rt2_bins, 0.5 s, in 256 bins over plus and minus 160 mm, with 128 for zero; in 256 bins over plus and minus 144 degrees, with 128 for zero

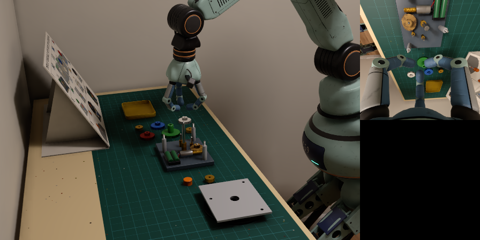R 494 85 116, 4 -8 -100, 85 -52 8, 22, tips 0 -19 132, 16 9 133, -16 9 133. Base. Camera 779 1306 621, -20 -90 -40, -97 23 -3

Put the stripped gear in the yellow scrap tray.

0 113 177 125 127 127 123 216 128 128 128 128 128 128 128 128 128 128 128 128
